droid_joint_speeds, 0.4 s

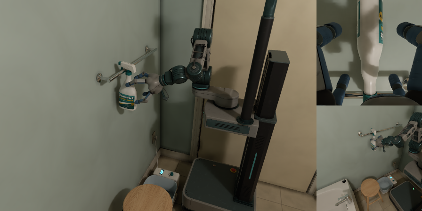R joints 4 -96 17 118 72 20 4, 515 299 1073, 89 1 -45, 31 71 63, 125, tips 0 -72 157, 72 0 157, 0 72 157, -72 0 157. Torso joints 580. Camera 5 1286 1589, 32 -81 -49, -93 -36 0

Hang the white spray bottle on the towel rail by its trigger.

[-0.20, -0.26, -0.17, 0.04, 0.36, 0.33, -0.06, 0.22, 0.000, 0.000, 0.000, 0.000, 0.000, 0.000, 0.000, 0.000, 0.000, 0.000, 0.000, 0.000, 0.000]
